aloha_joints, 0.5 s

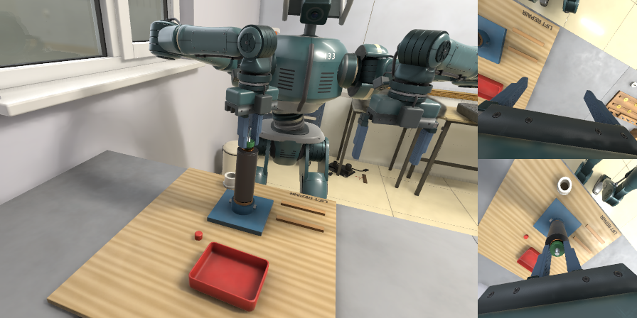R joints 105 37 -95 95 -77 93 -165, 477 -159 218, 0 0 -100, -68 73 0, 25. L joints 103 29 -91 84 -79 97 -125, 511 132 230, 0 0 -100, 0 100 0, 110. Torso joints 341. Base. Camera 1045 -143 456, -89 -6 -45, -10 99 7
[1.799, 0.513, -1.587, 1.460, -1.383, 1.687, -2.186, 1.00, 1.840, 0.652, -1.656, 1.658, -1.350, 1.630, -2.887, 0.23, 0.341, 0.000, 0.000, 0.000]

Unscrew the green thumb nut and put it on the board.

[1.797, 0.514, -1.588, 1.461, -1.384, 1.685, -2.185, 1.00, 1.901, 0.644, -1.742, 1.661, -1.306, 1.581, -1.923, 0.33, 0.343, 0.000, 0.000, 0.000]
